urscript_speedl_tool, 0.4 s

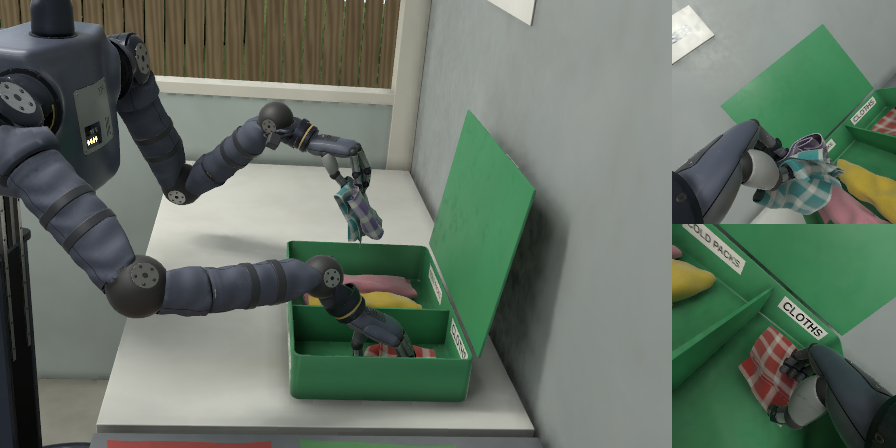R 143 809 1258, 8 100 1, 99 -8 9, 49, tips 15 15 124, 21 78 125, 4 79 126, -12 79 122, -28 81 109. L 91 595 1581, 48 87 -13, -84 50 23, 3, tips 16 -33 126, 22 -52 126, 3 -51 126, -13 -49 122, -28 -49 110. Base. Camera 832, 3 39 92, 100 -8 0

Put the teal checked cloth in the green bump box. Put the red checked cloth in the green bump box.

speedl(in_tool([0.000, 0.000, 0.008, 0.00, 0.00, 0.00]), a=5) # right
rq_move(127) # right
set_thumb([0.000, 0.000, 0.000]) # right
set_index([0.000, 0.000, 0.000]) # right
set_middle([0.000, 0.000, 0.000]) # right
set_ring([0.000, 0.000, 0.000]) # right
set_little([0.000, 0.000, 0.000]) # right
speedl(in_tool([0.000, 0.000, 0.000, 0.00, 0.00, 0.00]), a=5) # left
rq_move(255) # left
set_thumb([0.000, 0.000, 0.000]) # left
set_index([0.000, 0.000, 0.000]) # left
set_middle([0.000, 0.000, 0.000]) # left
set_ring([0.000, 0.000, 0.000]) # left
set_little([0.000, 0.000, 0.000]) # left
set_base([0.000, 0.000, 0.000])
